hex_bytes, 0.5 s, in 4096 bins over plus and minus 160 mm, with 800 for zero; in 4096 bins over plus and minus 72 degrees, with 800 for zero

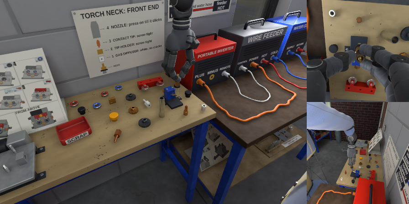R 88 343 626, 0 100 0, -89 0 -46, 5, tips 0 -14 176, 15 12 178, -15 15 178. Base. Camera 1320, -2 60 80, 100 3 0

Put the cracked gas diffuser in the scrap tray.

7F880C744800800800FFF8008108018007E47F58007DF804800800800
